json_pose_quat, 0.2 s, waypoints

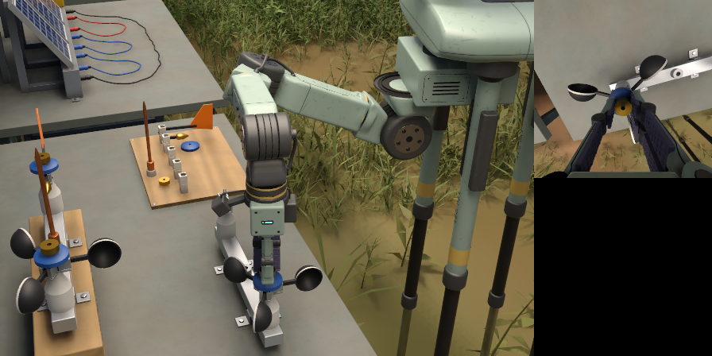R 544 432 154, 0 0 -100, -2 -100 0, 24. Base. Camera 587 1330 859, -4 -86 -51, -100 5 -1
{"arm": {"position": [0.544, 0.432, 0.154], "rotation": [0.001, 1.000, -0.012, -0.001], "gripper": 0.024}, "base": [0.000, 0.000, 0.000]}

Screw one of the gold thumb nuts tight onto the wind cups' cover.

{"arm": {"position": [0.543, 0.432, 0.155], "rotation": [0.001, 0.960, -0.279, -0.001], "gripper": 0.021}}
